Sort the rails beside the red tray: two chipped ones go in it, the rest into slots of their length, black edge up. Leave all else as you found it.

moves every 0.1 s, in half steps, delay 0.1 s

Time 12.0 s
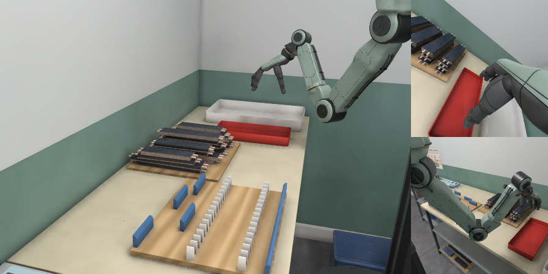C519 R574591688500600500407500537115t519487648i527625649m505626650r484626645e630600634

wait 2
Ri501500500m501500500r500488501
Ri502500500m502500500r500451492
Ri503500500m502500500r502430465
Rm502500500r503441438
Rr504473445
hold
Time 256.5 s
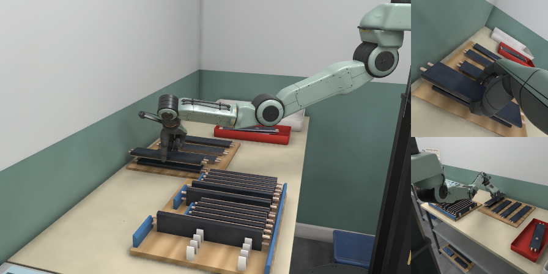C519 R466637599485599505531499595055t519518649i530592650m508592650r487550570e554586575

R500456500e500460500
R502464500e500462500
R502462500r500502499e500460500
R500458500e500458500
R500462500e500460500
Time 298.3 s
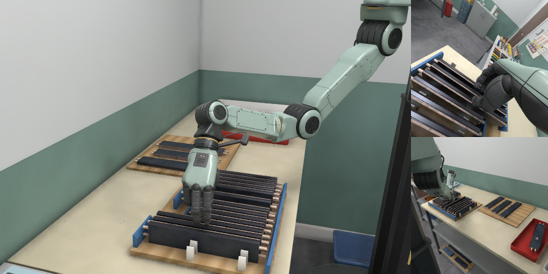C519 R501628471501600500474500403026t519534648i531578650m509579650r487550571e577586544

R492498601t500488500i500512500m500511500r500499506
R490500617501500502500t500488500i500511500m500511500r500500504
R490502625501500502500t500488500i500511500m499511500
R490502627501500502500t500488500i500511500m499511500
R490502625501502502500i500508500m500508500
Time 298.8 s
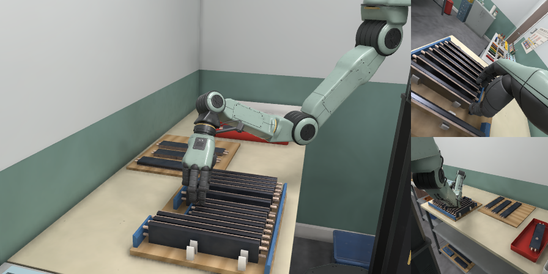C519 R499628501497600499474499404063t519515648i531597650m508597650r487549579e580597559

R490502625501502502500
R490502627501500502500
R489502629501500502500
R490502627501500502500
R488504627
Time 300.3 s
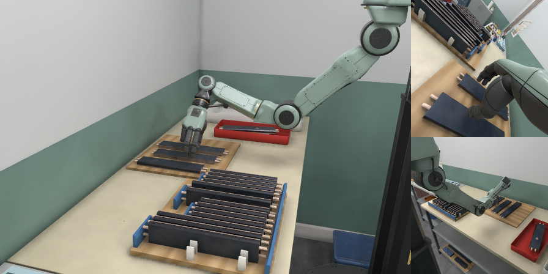C519 R491635606488599500472497404075t519509648i531603650m508603650r487549579e581599607

R491516623501502502500
R492516619503502505500
R491512605
R494508585
R496506559501500502500
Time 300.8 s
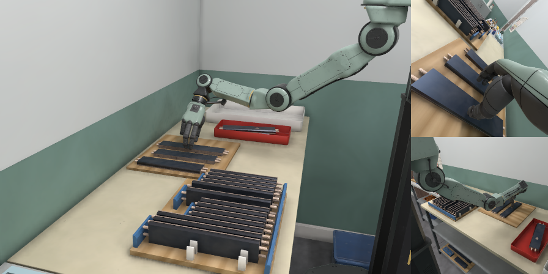C519 R488639638485599501471496404075t519509648i531603650m508603650r487549579e576586624

R496504534
R499500514
R499500504
hold
hold
hold
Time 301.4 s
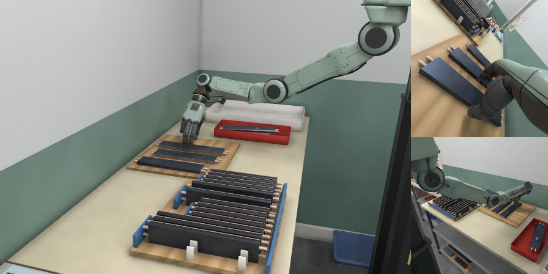C519 R488640645484599501471497404075t519509648i531603650m508603650r487549579e574580630

R500516500t500504501i500499500m500498500
R500532500502502500500t500507501i500496500m500495500
R500532500t500506500
R500524500i500496500m500495500
R500512500t500503500i500495500m500495500
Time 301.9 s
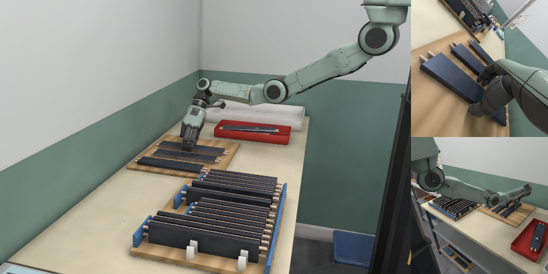C519 R488646645484599502470497405065t519515649i531599650m508599650r487549579e574580630

Rt500503500i500495500m500495500
Rt500504500i500495500m500495500
Rt500504500i500495500m499500500
Rt500499500i500495500m500501500
Rt500501500i500499500m500499500
Rt501507499i500497499m500495499r500500499
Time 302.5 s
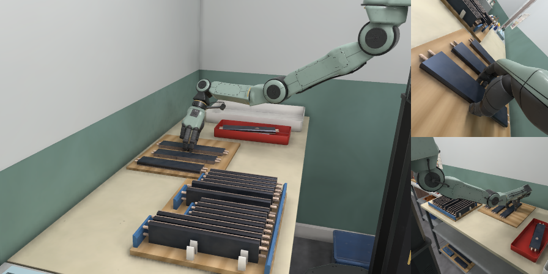C519 R488647645484599502470497405059t519516649i531593650m508595650r487549579e574580630

R500502500t501515498i500494499m500492498r500500496
Rt502519498i499491499m500491498
Rr500500496
R500496498t501519497i499490499m500490498r500500497
R500490500r500500497
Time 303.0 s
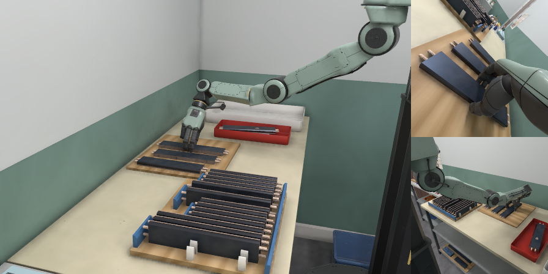C519 R488647645484599502470497405055t519518649i531592650m508592650r487549575e573580630

R507484506500504500500t501519497r500501497
R520480511500510500500
R535482517500516500500r500501497
R544482523500522500500
R553484527500526500500r500501497
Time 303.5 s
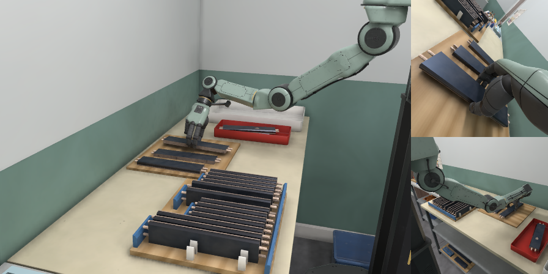C519 R493643648485599504461498408055t519518649i531592650m509592650r487550570e579587629

R560486531498530500500
R566488535498534500500
R575486539500538500500
R584484543500542500500
R591482547500546500500
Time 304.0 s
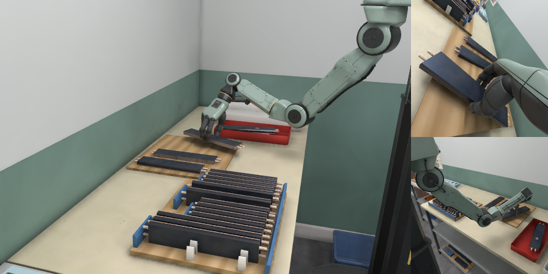C519 R512639658486599508433497426055t519518649i531592650m509592650r487551568e597603626

R597484550500548498500
R600486553500550498500
R600486555500552498500
R600486555500552498500
R600488553500550498500
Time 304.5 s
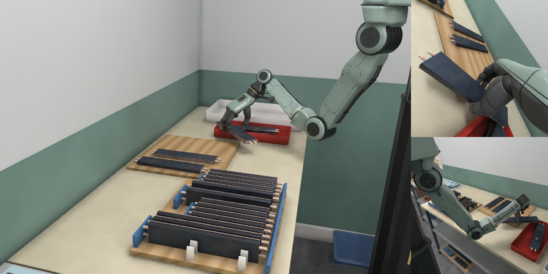C519 R540634672491599514406497465055t519518649i531592650m509592650r487551568e617615620

R600490555500550498500
R600492555500552498500
R594496552500548498500
R581500547500542498500
R565504538502534499500
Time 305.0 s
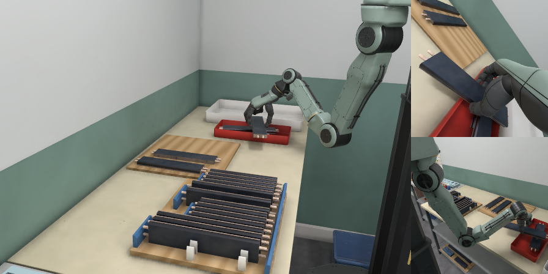C519 R565632685498599515400496508055t519518649i531592650m509592650r487551568e631620614

R547512528502524499500
R529518517500514498500
R511524507500506498500
R501522502
R500514500
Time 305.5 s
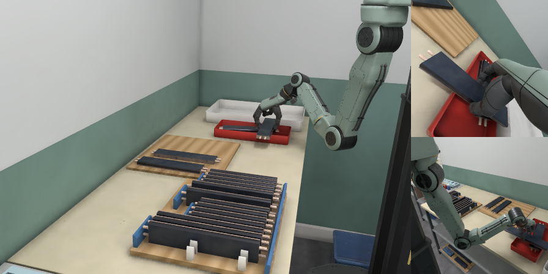C519 R576637692501599516404497528055t519518649i531592650m509592650r487551568e635622610

R500506500
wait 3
R500502498t501511499i500495499m499495499
R502502499t500501500i500499500m500499500
R502500499495500503500t500499500i500501500m500501500
R504498501492498508500
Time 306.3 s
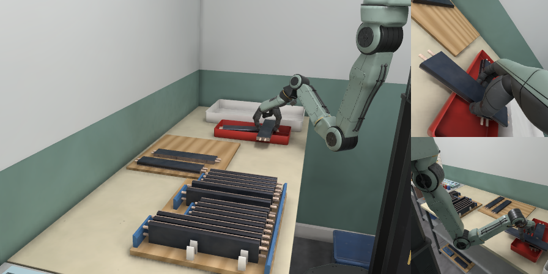C519 R576638692501599516404497528056t519518649i531593650m508593650r487551568e636622609

R506498501495498519500t500499500i500501500m500501500
R508498500500500533500i500501500m500501500
R515498497502498542500t500496500i500505500m500505500
R517500496502498542500i500506500r500498505
R511500498502498527500t500498500i500504500r500497507
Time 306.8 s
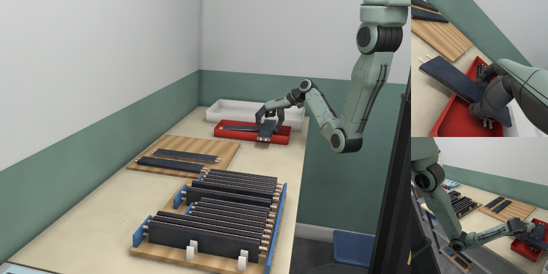C519 R578638692478597513407476526061t519515649i531595650m508596650r487551568e640623605

Rr500498508
Rr500500506
Rr500500505
R502500499500500502500t501503500i500498500m500498500r500500503
R509502498500498518500t501506500i500495500m500494500
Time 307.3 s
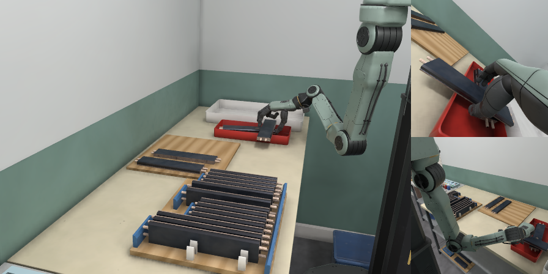C519 R578638691467593514410464525067t519513649i531599650m508599650r487548578e642624602

R515506496502496535500t500509500i500492500m500491500
R520512495507496541500t500510500i500490500m500495500
R519514496509498539500t500504500i500495500m500495500
R513516497508500535500t500503500i500495500m500496500
R504516499509502531500t500500499i500498500m500499500
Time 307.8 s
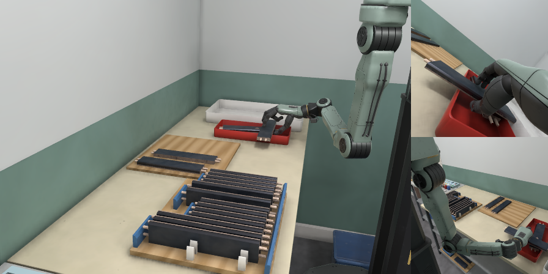C519 R581639690441579516423439521047t520523649i531589650m508591650r487548579e645625595

R496514501506502524500t500508499i499494499m500496499r500501498
R489508503504500517500t500501500i500499500m500499500r500500501
R487504503504500509500t500503500i500498499m500497499r499500500
R489498502501500502500t500498500i500502500m500500501r500500501
R493478502t500499500
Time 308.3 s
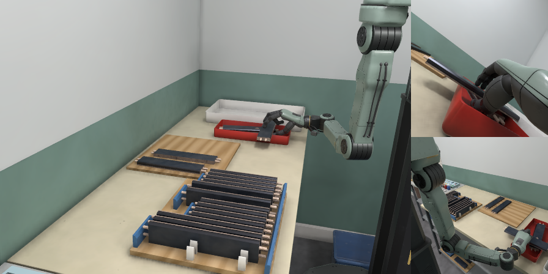C519 R579641691426564521438424517040t519527648i531585650m508587650r486548580e645625593

R495458503m500501500
R494452501
R489454502
R485460504499500498500
R480468505498500491500
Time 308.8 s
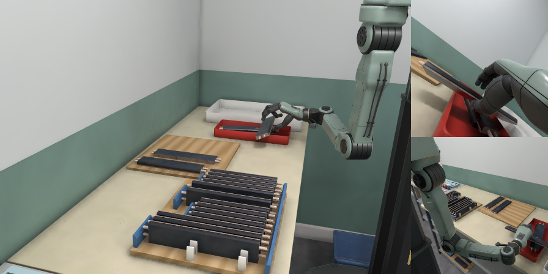C519 R577632692427565520438424518042t519525648i530586650m508587650r487549580e645625594

R476482505494500474500
R476492505491502459500t500501500
R476496506491502451500t500501501
R476498506490502446500
R474500506490502446500
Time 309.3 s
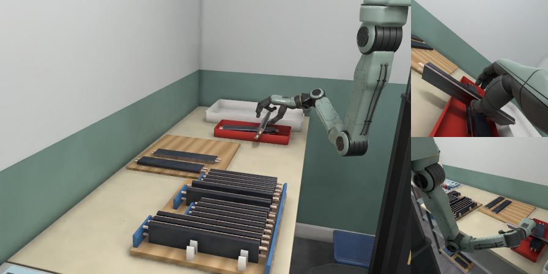C519 R572628693448584516419446522042t519525649i530586650m508587650r487549580e643624602

R472502506489502444500
R469504507490502440500t500500499
R473502508493502453500
R482500506496500474500
R493498502497500489500
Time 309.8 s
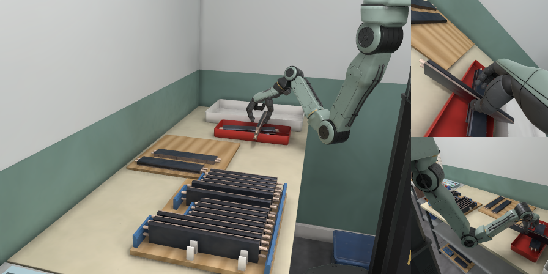C519 R566629695497600508404495527042t519526649i530586650m508587650r487549580e630618620

R500498500
hold
hold
hold
hold
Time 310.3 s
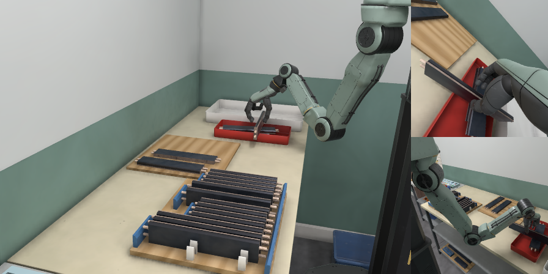C519 R566629695502600506404500527042t519526648i530586650m508587650r487549580e627617622

hold
R509496496502498500500
R518496494t500503500i500497500m500496500
Rt500507500i500493500m500493500
R504498499t500510500i500490500m500490500
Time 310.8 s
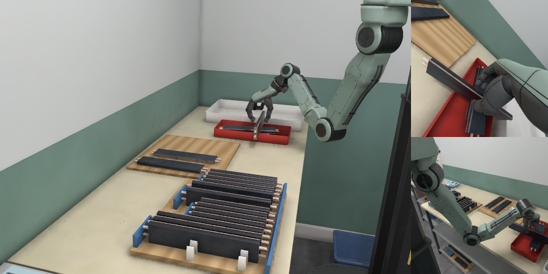C519 R568629694502600507404500526041t519526648i530586650m508586650r487549580e628617621

Rt500510500i500489500m500489500
R498500500t500510500i500489500m500489500
Rt500508500i500495500m500495500
Rt500502500i500496500m500496500
Rt501504499i500497499m499497499
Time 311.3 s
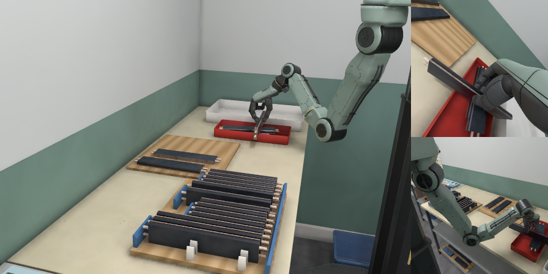C519 R568629694502600507404500526014t520539649i531572650m508572650r487549580e629617621

Rt502515495i499491497m499492496r500500497
Rt503525490i498488495m499489494r500500496
Rt502522492i498490496
R500494500i498488496m499489495r500500497
R500488498t502521493r500500497
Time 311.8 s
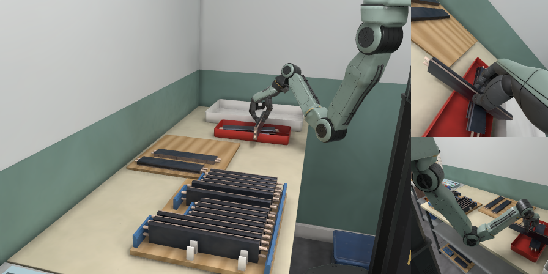C519 R568629694502600507404500526010t520541648i531571650m508571649r487549576e629617621

R497484489500498500500r500500497
R492484473500494500500t502521493m500489496r500501497
R486484449500490500500t502520493i498489496r500501497
R479488425500488500500t502519493m500490496r500501497
R472492403500482500500t502518494i498490497r500501497
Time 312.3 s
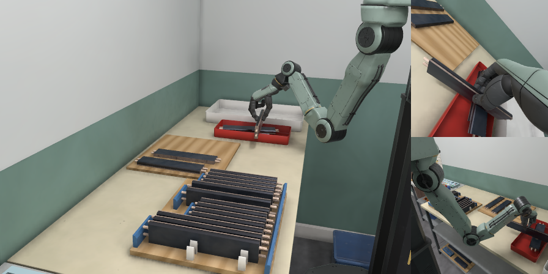C519 R566625688501600507403500522010t520541648i531570650m508570650r487550571e628618620

R468494387500478500500t501517495m499491496
R467492381498478500500i498491497r500501498
R466492378498478500500t501516495m499492496r500501499
R466494378498478500500t501515495
R466494378498478501500i499492497
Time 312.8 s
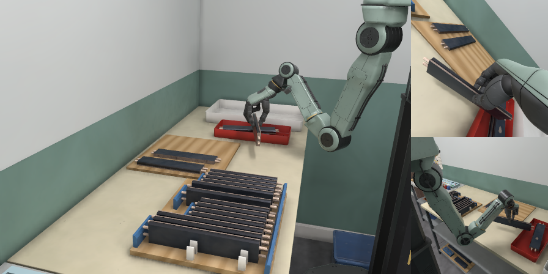C519 R558624661501600508400500505011t520540648i531570650m508570650r487551568e629622606

R466492378498476501500t501514496m500493497
R466490378498476500500
R464490378498476500500
R464490378498478501500t502515495
R464490378498478501500
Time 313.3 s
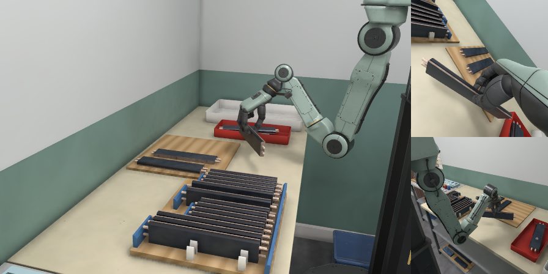C519 R549622627499600508401501483011t519540648i531570650m509570650r487551568e629623596

R464488378498476501500
R464488378498476501500
R464490378498478501500
R464492378498478501500t501516495i498492497m499492496
R466494378498476501500
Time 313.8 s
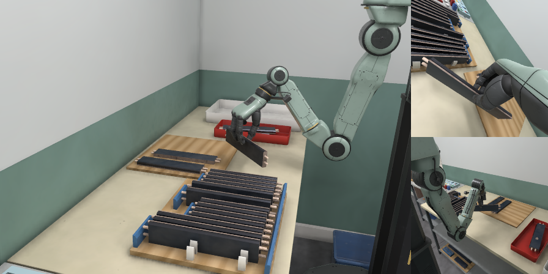C519 R538619590497600508408500461011t520540648i531570650m509570650r487551568e624623590

R464494378498476501500
R464496378498478500500
R464498378498478500500t502517495i498491497
R464500378498478501500
R464500378498478501500
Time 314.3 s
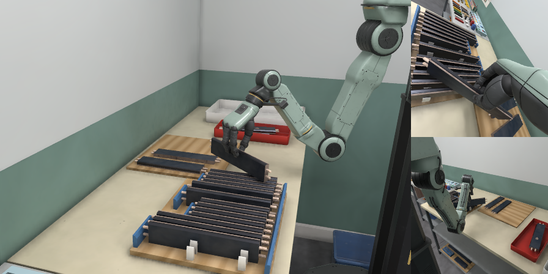C519 R528618556496600507419501441011t520540648i531570650m508570650r487551568e613620581

R464498378498476501500
R462498378496476501500
R462498378496478501500
R464498378498478501500
R464498378498478501500
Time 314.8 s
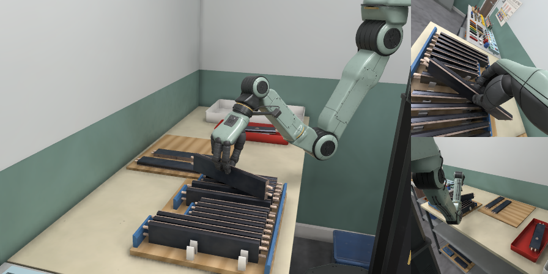C519 R518618522495600505434501425011t520540648i530570650m508570650r487551568e601614568

R464496376498478501500
R464496378498478501500
R463496380497478503500
R465496382497478503500
R467496391498480501500
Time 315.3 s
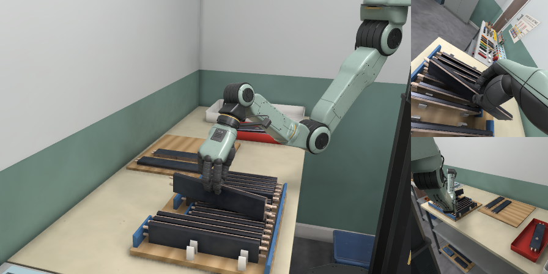C519 R508619488494600504451501413011t520540648i530570650m508570650r487551568e588601552

R469496400498482501500
R473494409498482501500
R476494420497484503500
R477494433497488503500t501516495i499491497m499492497
R483496451498492501500
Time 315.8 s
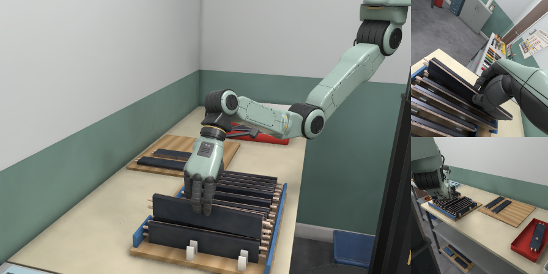C519 R501618461494600503467501405011t520540648i530570650m508570650r487551568e578583537

R489496470498496501500
R495496488498498501500
hold
hold
hold
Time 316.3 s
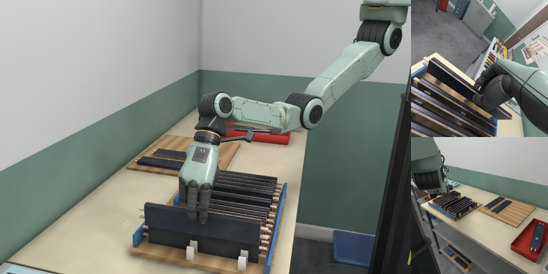C519 R498618454493600502472500404011t520540648i531570650m508570650r487551568e575575533

R498524500
R496548499502498500500t501515495i498492497
R498548500
R498532500
R500524500
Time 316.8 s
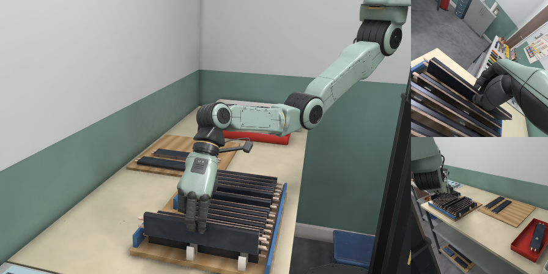C519 R498626453493600503472501404011t519540648i530570650m508570650r487551568e575575533

R502520500
R502512500
R500508500
hold
hold
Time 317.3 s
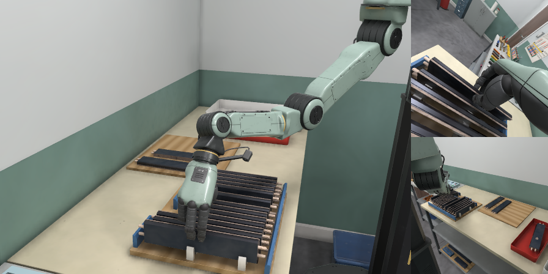C519 R498631453493600503472501404011t519540648i530570650m508570650r487551568e575575533

R500506502t501512496i499493498m500494497
Rt500504499i500498499m500498499
Rt500499500i500501500m500501500
hold
R500500500t500499500
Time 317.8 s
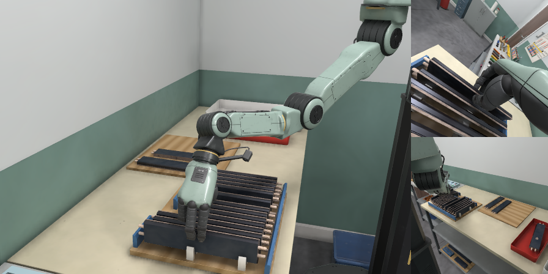C519 R498631453493600503472501404013t519540648i530571650m508571650r487551568e575575533

R500496502t500498500i500500499m500500499
R499490512t500496500i500503500m500503500r500500501
R498488526t500493500i500508500m500508500r500498505
R496492549t500490500i500511500m500511500r500499506
R493494570t500489501i500512500m500512500r500499506
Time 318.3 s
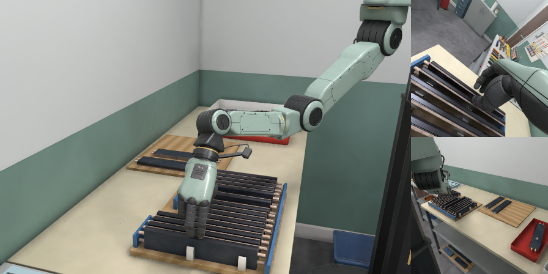C519 R498629456493600503472501404020t519536648i530575650m508575650r487551569e575578535

R490500592t500488501i500511500m500511500r500499506
R488500608t500488500i500511500m500511500r500499505
R488502618t500488500i500511500m500511500r500499504
R487502620500500500500t500489500i500511500m500511500
R487500620t500490500i500510500m500510500
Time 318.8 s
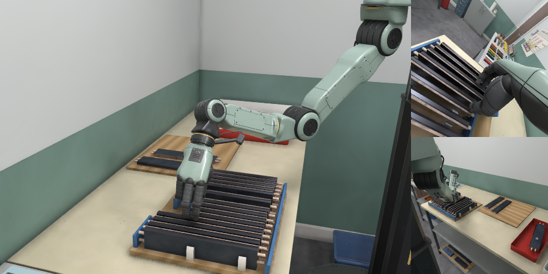C519 R495628478492600502472500404053t519520649i530591650m508591650r487549578e577591550

R487500622t500495500
R487500620
R487500620500500500500
R487498622
R489498621
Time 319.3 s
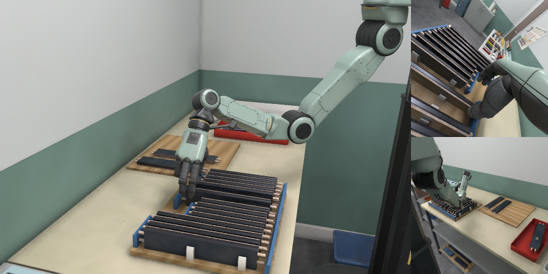C519 R492628515491600501472499404075t519509649i530603650m508603650r487548579e579598567

R487500620
R487502620
R487506620500500500500
R487510620
R488514618
